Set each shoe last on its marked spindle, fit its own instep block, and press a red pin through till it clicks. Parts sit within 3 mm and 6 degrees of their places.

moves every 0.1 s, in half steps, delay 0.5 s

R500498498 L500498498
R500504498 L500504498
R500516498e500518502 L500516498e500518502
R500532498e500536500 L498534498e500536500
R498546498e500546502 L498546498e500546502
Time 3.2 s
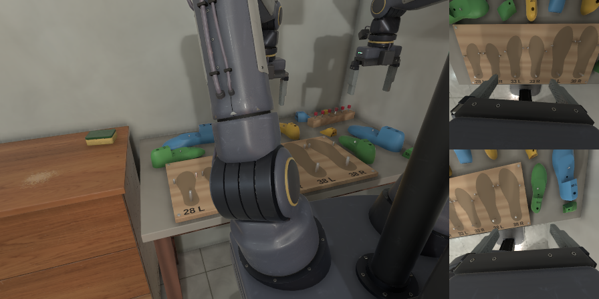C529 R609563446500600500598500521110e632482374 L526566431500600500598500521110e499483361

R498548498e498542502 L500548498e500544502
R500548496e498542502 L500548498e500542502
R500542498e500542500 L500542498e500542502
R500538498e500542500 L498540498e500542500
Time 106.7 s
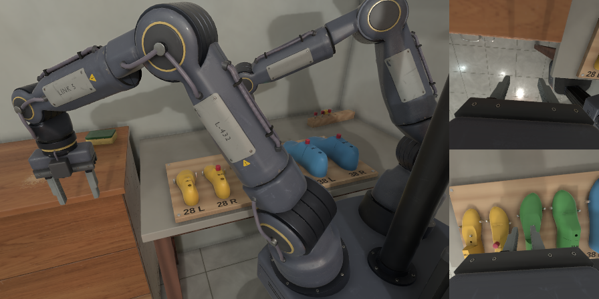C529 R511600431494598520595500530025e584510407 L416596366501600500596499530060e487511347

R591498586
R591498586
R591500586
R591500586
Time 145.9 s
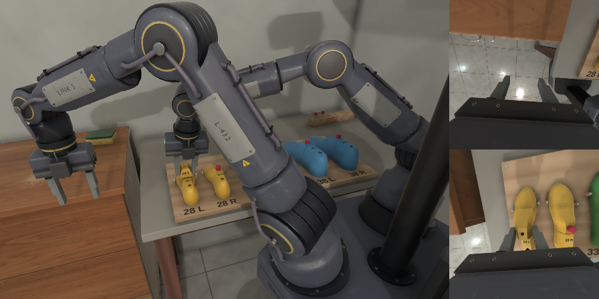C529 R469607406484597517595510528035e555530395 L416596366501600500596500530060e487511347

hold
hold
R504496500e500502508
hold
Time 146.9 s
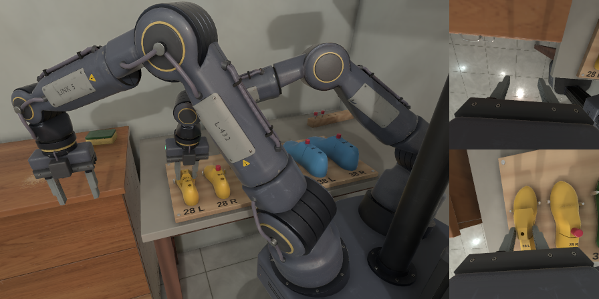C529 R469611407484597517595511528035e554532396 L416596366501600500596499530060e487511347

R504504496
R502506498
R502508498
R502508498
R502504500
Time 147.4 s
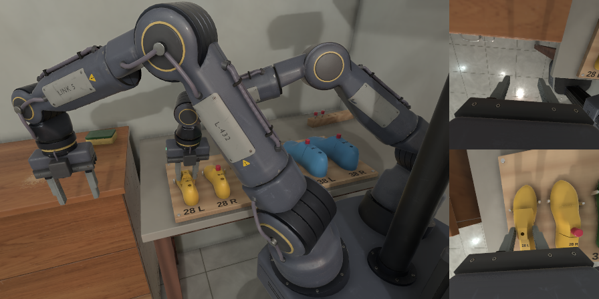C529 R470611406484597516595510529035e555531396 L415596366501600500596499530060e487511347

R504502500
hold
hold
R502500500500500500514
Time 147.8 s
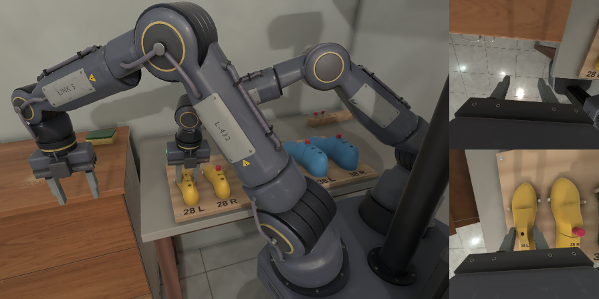C529 R470613405484597516595510529035e554532396 L415596366501600500596499530060e487511347

hold
hold
hold
hold
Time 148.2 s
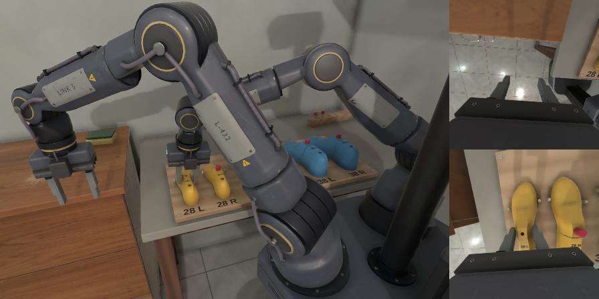C529 R470614405484597516595511529035e554532396 L416596366501600500596499530060e487511347

hold
R504492498
R504482498
R502466498
R502448498
R510442505
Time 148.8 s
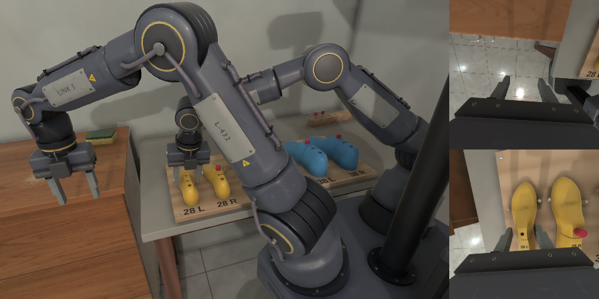C529 R470614406484597516595510529049e554532396 L415596366501600500596499530060e487511347

R521446515
R540462535500500498500
R561482554
R578492571
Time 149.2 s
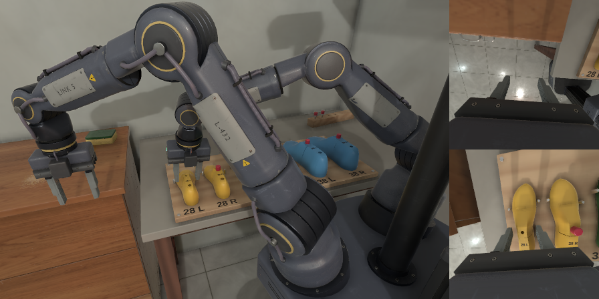C529 R470610406484597516595511529049e555531396 L416596366501600500596499530060e487511347

R589496578500500498500
R595498582
R595498584502500498500
R595498584502500498500
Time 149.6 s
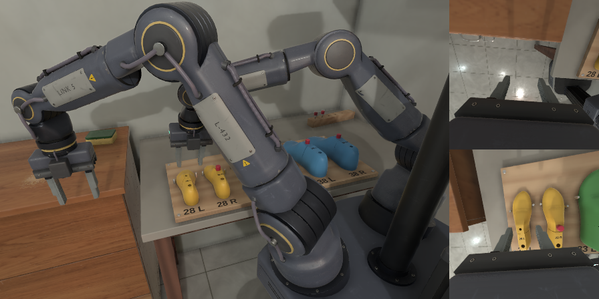C529 R474600409485597516595510529049e560525398 L416596366501600500596499530060e487511347

R593498582
R593498582500500496500
R597498584
R595500582502500498478
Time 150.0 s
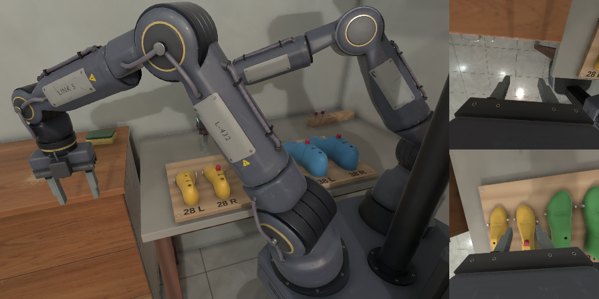C529 R493599426486598516595509529049e574515406 L416596366501600500596499530060e487511347

R595500584502500498500
R593498584
R593498582500500498500
R595498582500500496500
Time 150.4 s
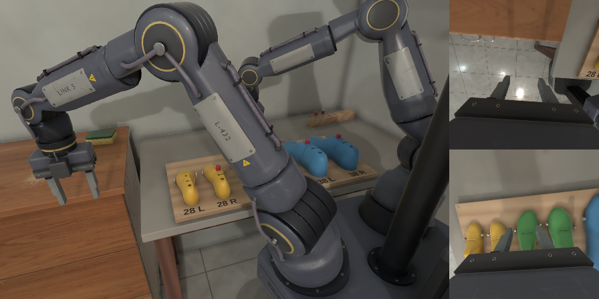C529 R513599445487598517595507529049e589510414 L416596366501600500596499530060e487511347

R595498582
R595498584
R595500584502500498500
R593500582
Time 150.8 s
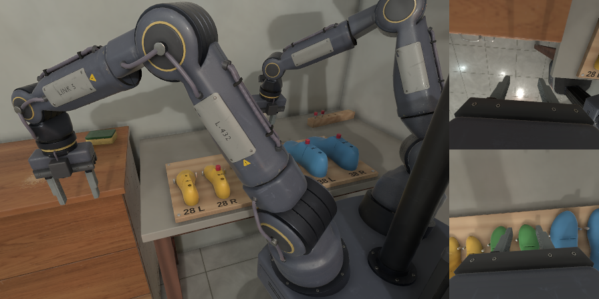C529 R533599463488598518595506530047e603508419 L416596366501600500596499530060e487511347

R593498582502500498500
R593498584
R593498582500500498500
R593498582500500496500
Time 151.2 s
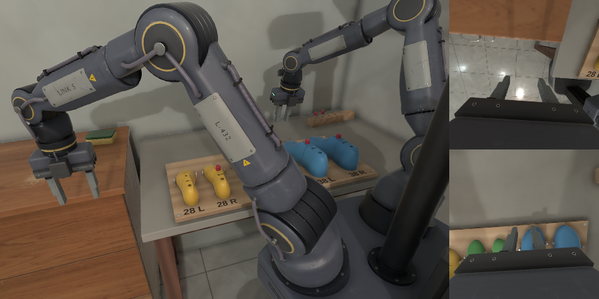C529 R554599482490598518595505530027e613508424 L416596366501600500596499530060e487511347

R593500582
R591500582502500498500
R593502582
R578512569502500498500
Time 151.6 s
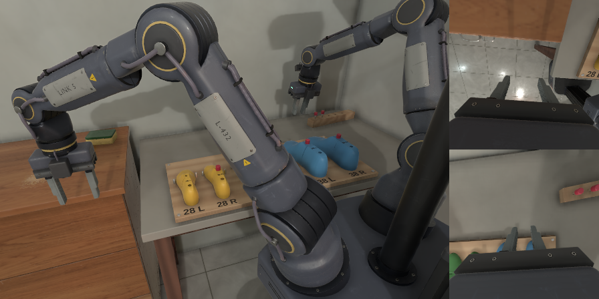C529 R574599500491598519595503530027e620511429 L416596366501600500596499530060e487511347

R565528554
R540534535
R521528517
R508518506
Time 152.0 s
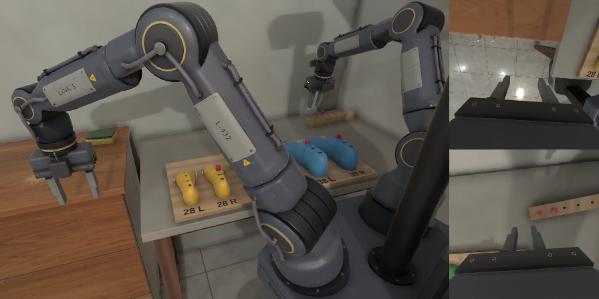C529 R594599519493598519595501530027e624517438 L416596366501600500596500530060e487511347

hold
hold
hold
hold
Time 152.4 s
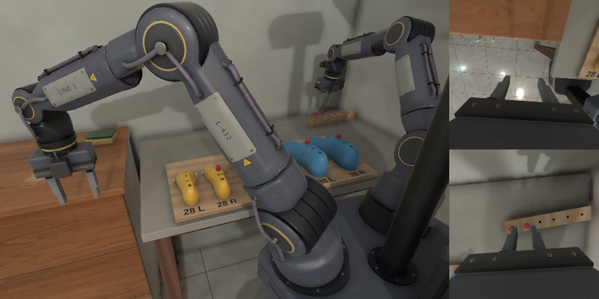C529 R608604531493598519595500531027e627525446 L416596366500600500596500530060e487511347

hold
R498500498
hold
hold
hold
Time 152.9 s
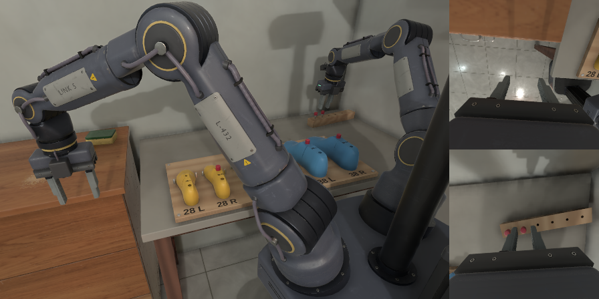C529 R609606532494598520595500531027e627526447 L416596366500600500596500530060e487511347

R502500496
R500502496
R500504496
R500506496
R502506496
R502506498500502500500
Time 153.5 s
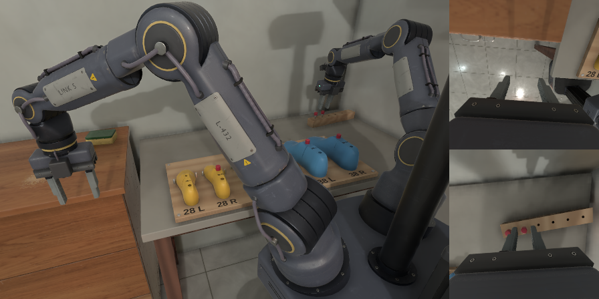C529 R608607532494598520595500530027e627526447 L416596366500600500596500530060e487511347

R502510498
R500514498
R500514498
R500510498
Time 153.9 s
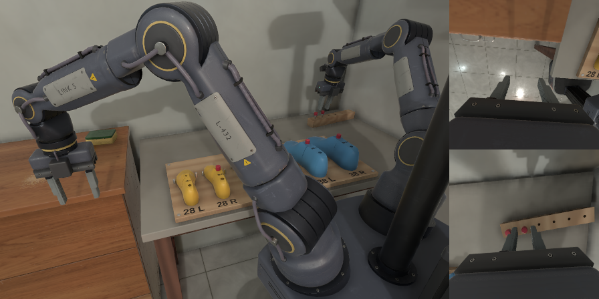C529 R608608531494598520595500531027e627526447 L416596366500600500596500530060e487511347

hold
hold
hold
R502498500500500500473
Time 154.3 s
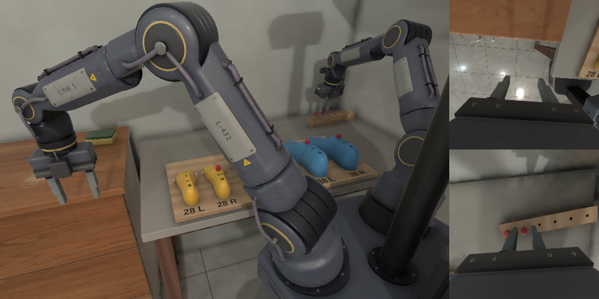C529 R608610531494598520595500530027e627527447 L416596366500600500596500530060e487511347

hold
hold
hold
hold
hold
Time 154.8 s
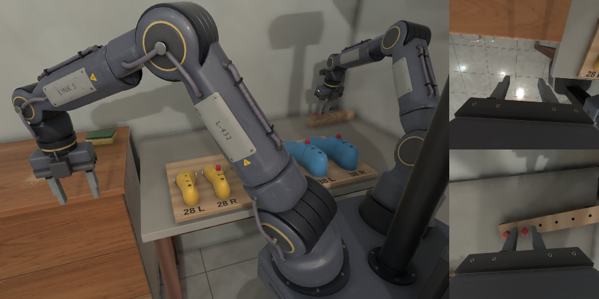C529 R608612531494598520595500530027e627527447 L416596366500600500596500530060e487511347

R500494498
R500484498
R500466498
R502446498
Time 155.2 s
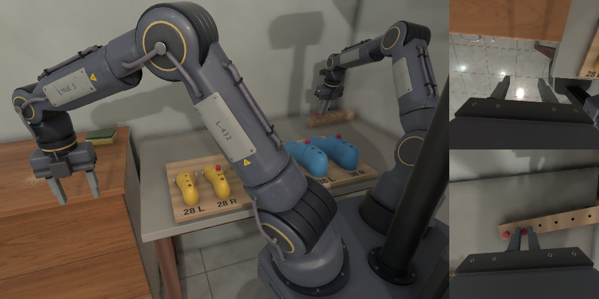C529 R608612531494598519596500530013e627527448 L416596366500600500596500530060e487511347

R496432494
R487422483
R472430466
R455444445
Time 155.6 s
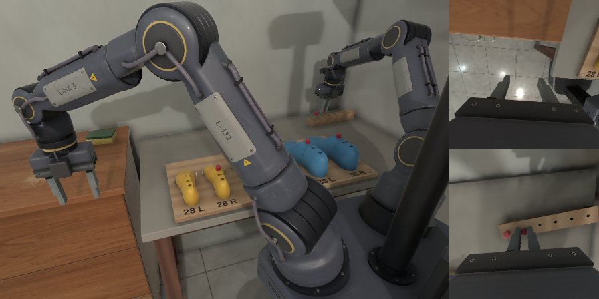C529 R608609531494598520595500530013e627527447 L416596366500600500596500530060e487511347

R438466426
R427484411
R424496405
R420500403e499472456
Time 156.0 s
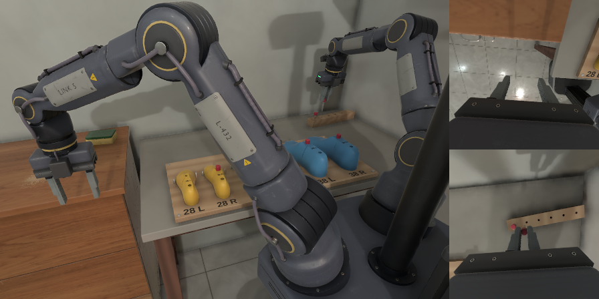C529 R606595529494598520596500530013e627522443 L416596366500600500596500530060e487511347

R422500405
R422498407
R422498407
R422500405
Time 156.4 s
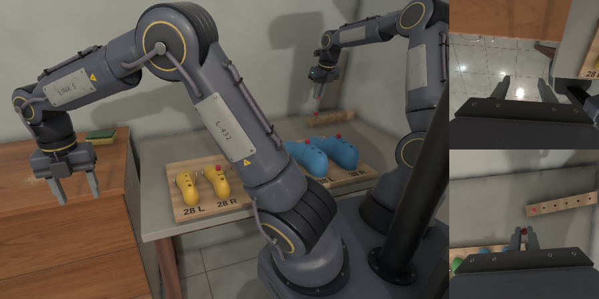C529 R592589512494598520596500530013e626513432 L416596366500600500596500530060e487511347

R422500405
R420498405500498500500
R422498405
R422500405
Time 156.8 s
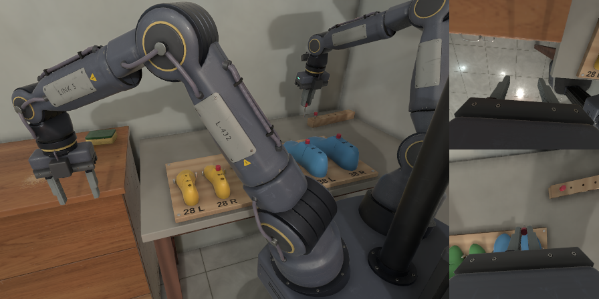C529 R574589492494598520596500530013e625507423 L416596366500600500596500530060e487511347

R424500407
R424500407
R420500403
R422498405
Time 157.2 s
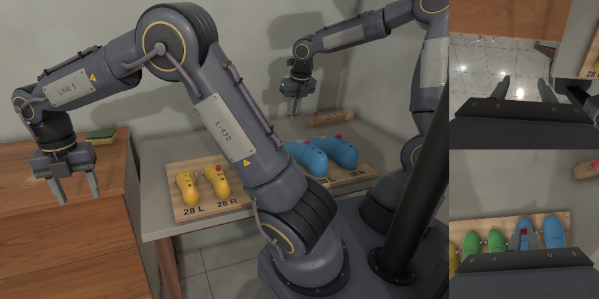C529 R557589471494598520595499530013e621505417 L416596366500600500596500530060e487511347

R423498409
R425500411
R433500418
R448502435
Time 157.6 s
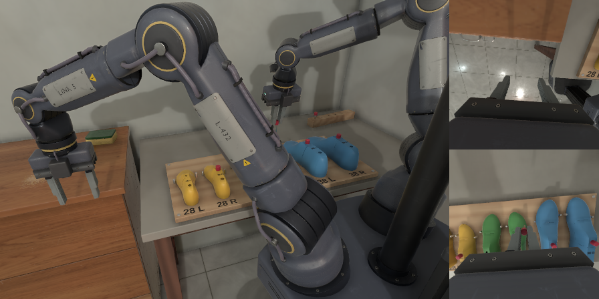C529 R539589450494598520595499530013e613504414 L416596366500600500596500530060e487511347

R468506460
R487512481
R497512492
hold
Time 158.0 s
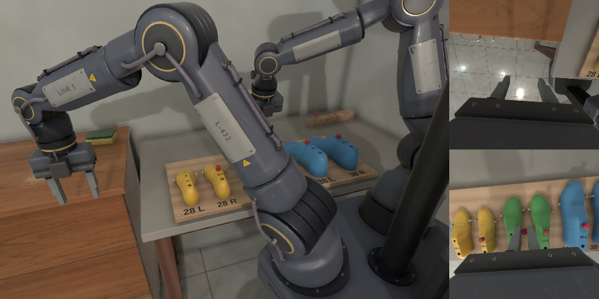C529 R522589431495598520595499530013e600505409 L415596366500600500596500530060e487511347

hold
hold
hold
hold
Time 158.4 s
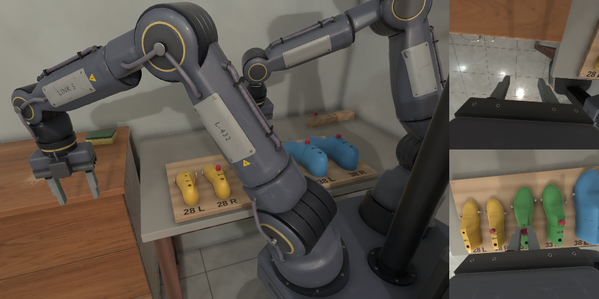C529 R516591423494598520595499530013e593506406 L416596366501600500596500530060e487511347

R504498500
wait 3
R504502500
R504506500
R504508500
R502508500
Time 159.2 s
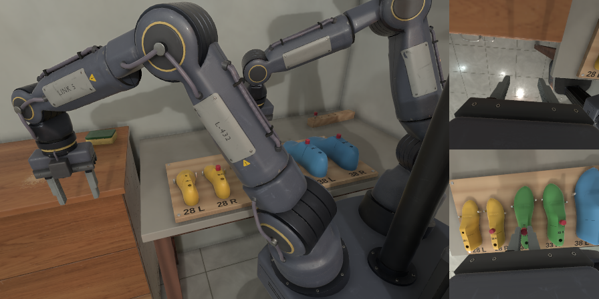C529 R516592423494598520595500530013e593506407 L416596366501600500596499530060e487511347

R502508500
R502508498
hold
hold
hold
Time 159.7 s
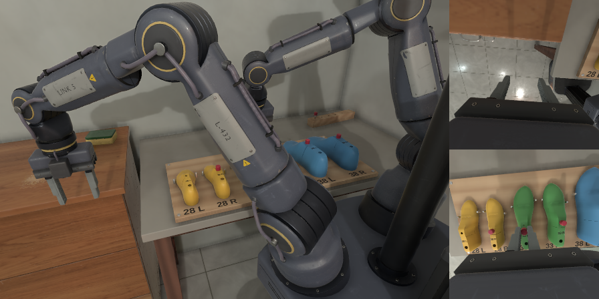C529 R516593423494598520595500530013e592506407 L416596366501600500596499530060e487511347

R504510500
R504522500
R502530500
R502530498
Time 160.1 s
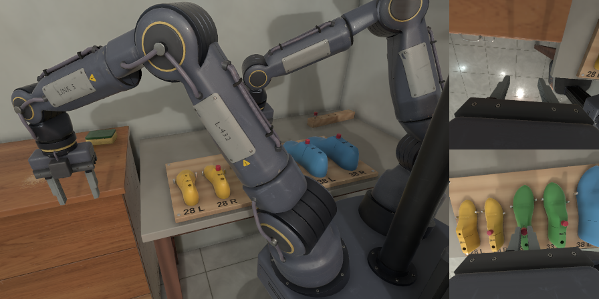C529 R516595423494598520595500530013e592506407 L416596366501600500596499530060e487511347

R504534498
R504536500
R504538500
R504536500
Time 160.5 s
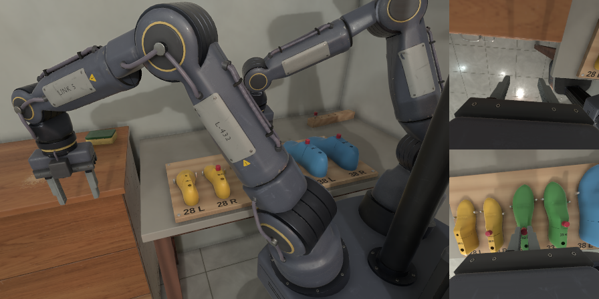C529 R516597423494598520595500530013e591507407 L416596366501600500596499530060e487511347

R504530500
R504530500
hold
hold
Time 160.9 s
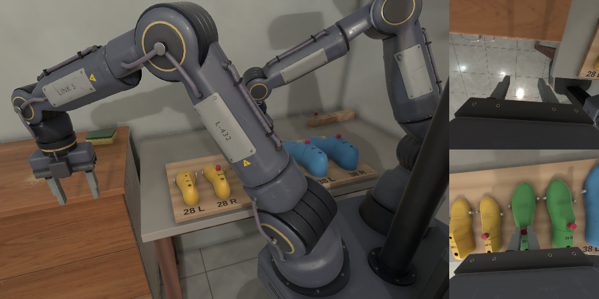C529 R516603423494598520595500530013e588508407 L416596366500600500596500530060e487511347

hold
R506514500
R506502500498500498512
R506500500
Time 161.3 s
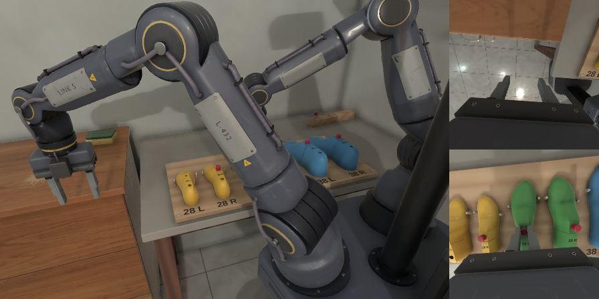C529 R516606423493598521595500530014e587508407 L416596366500600500596500529060e487511347

hold
hold
hold
R502498498
hold
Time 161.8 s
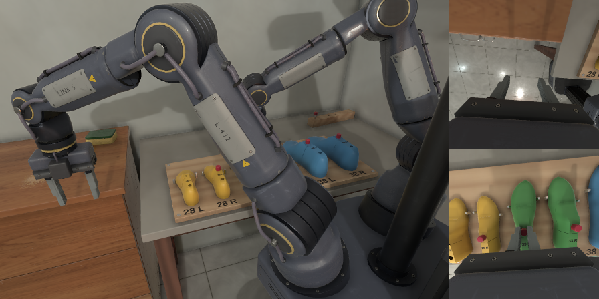C529 R516606423494598520595500530013e587509407 L415597366501600500596499530060e487512347

R502488498
R502478500
R502466500
R504460502
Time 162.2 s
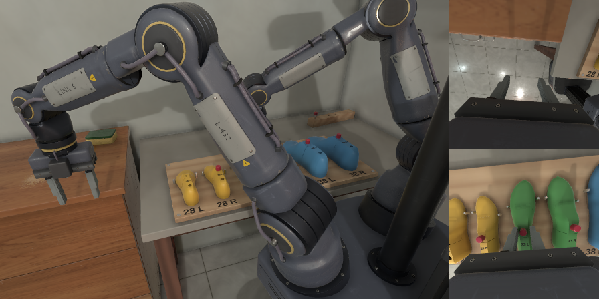C529 R516606423494598520595499530025e587509407 L416596366501600500596499530060e487511347

R515472515
R528488532
R547496555
R564498574
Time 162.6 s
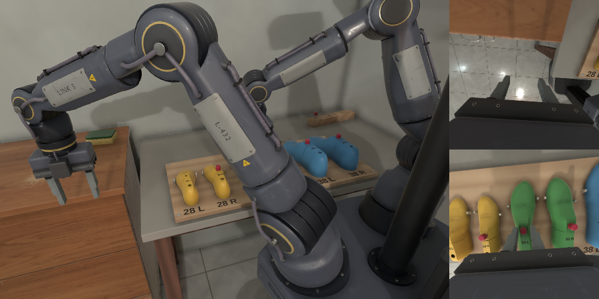C529 R516603423494598520595499530025e588508407 L416596366501600500596499530060e487511347

R575498589
R580498597
R580500595
R582500597
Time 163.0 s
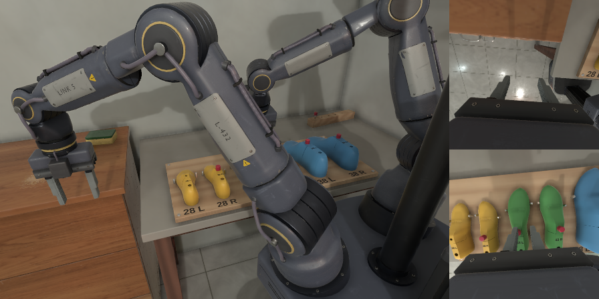C529 R520598428494598520595499530025e593506408 L416596366501600500596499530060e487511347

R580498595
R580498597
R578498595
R580498597
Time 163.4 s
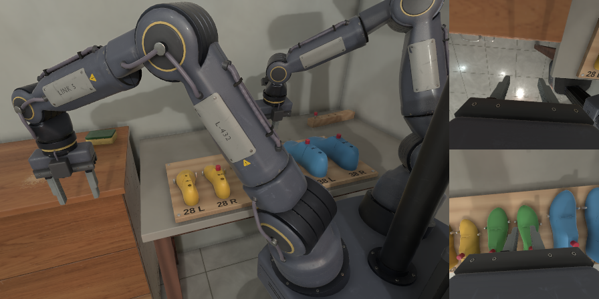C529 R536598448494598520595500530025e605505414 L416596366501600500596499530060e487511347

R580500597
R580500595
R582498597
R580498597
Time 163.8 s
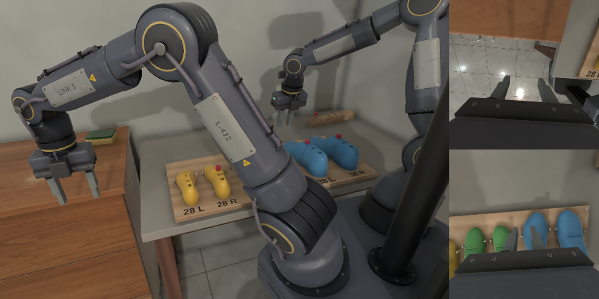C529 R553598469494598519595500530025e615506418 L416596366501600500596499530060e487511347

R578500595
R580500597
R578504595
R575510589
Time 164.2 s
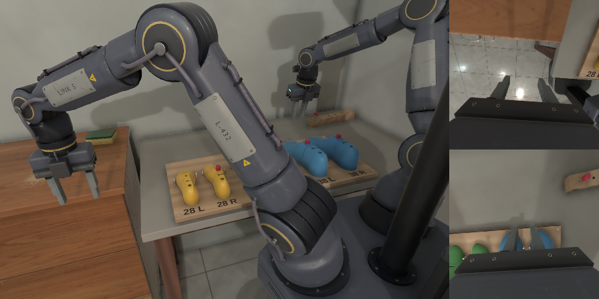C529 R570598491494598520595500530025e620508424 L416596366501600500596499530060e487511347

R562526572
R545538553
R526536532
R511524513
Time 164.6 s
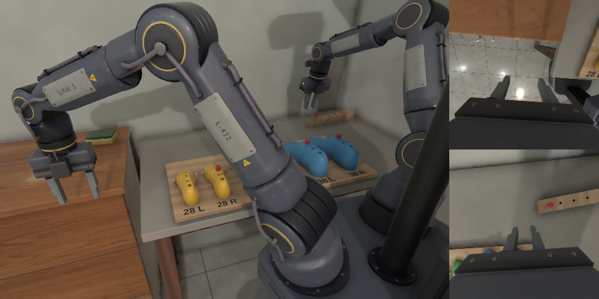C529 R585598509494598519595500530025e623514433 L416596366501600500596499530060e487511347

R504512502
hold
hold
hold
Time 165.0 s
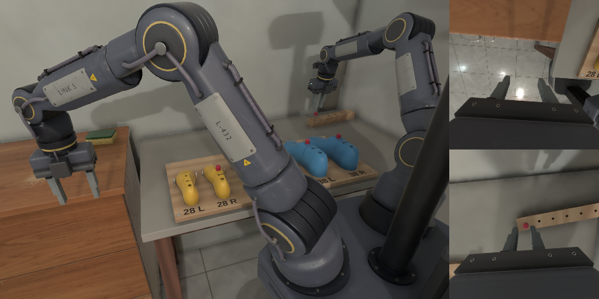C529 R599604527494598519595500530025e625522443 L416596366500600500596500530060e487511347

hold
hold
R500498496
hold
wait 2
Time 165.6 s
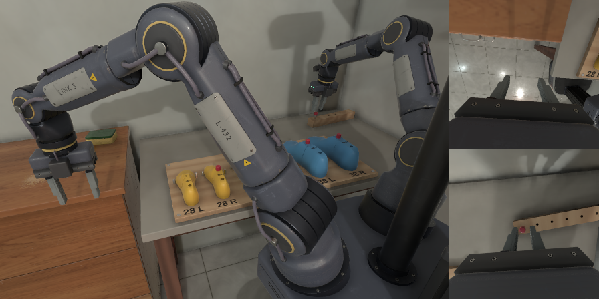C529 R600607528494598520595500530025e625524445 L416596366500600500596500530060e487511347

R498502498
R498504498
R498504498e506506504
R500504498
R502506498
R500506498
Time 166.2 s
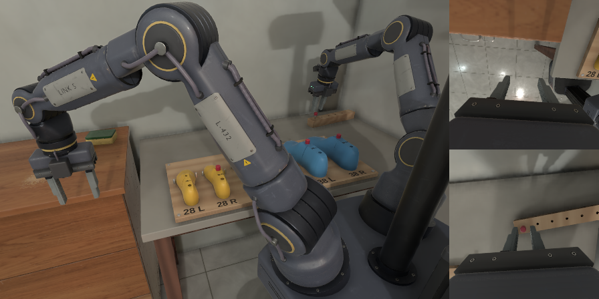C529 R600607527494598520595500530025e625524445 L416596366500600500596500530060e487511347

R500510498
R502516498
R502516500
R502510498
